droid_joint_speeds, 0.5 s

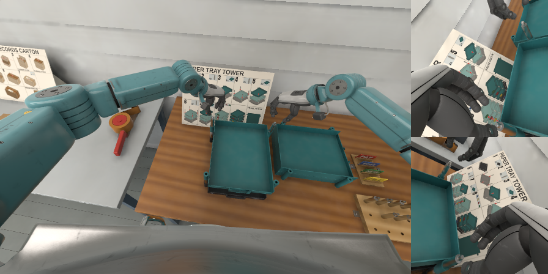R joints 48 48 -48 84 75 -57 -24, 532 -272 233, 0 0 -100, 71 70 0, 30, tips 15 24 125, 24 69 126, 7 69 126. L joints 73 14 -85 70 64 -47 13, 557 -17 235, 0 -1 -100, -69 73 0, 30, tips 15 -24 125, 24 -69 126, 6 -70 125. Torso joints 432. Base. Camera 103 2 716, 56 2 -83, 3 -100 0

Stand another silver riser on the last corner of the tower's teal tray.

[0.00, 0.01, 0.00, 0.00, 0.01, 0.00, -0.01, 0.69, 0.000, 0.000, 0.000, 0.000, 0.000, 0.000, 0.000, 0.000, 0.000, 0.00, 0.00, 0.00, 0.01, 0.00, -0.01, 0.00, 0.68, 0.000, 0.000, 0.000, 0.000, 0.000, 0.000, 0.000, 0.000, 0.000, 0.001, 0.000, -0.003, -0.002]
